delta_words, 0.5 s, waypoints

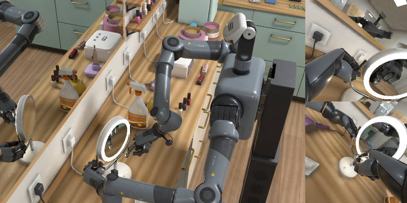R -7 1270 1221, -7 100 0, -100 -7 1, 0, tips 35 78 94, 29 109 120, 6 40 65, -13 37 59. L -185 1241 1137, 14 28 95, 99 2 -15, 0, tips 16 -38 123, 24 -52 124, 6 -55 124, -13 -53 121. Camera 1423, 2 62 78, 100 -3 0

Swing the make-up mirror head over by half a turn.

R left 4 up 101 away 19 ccw 8 tipleft 12 open 1t500500500i500500500m500500500r500500500 L down 1 tipaway 0t506460477i498519490m500513493r501509495
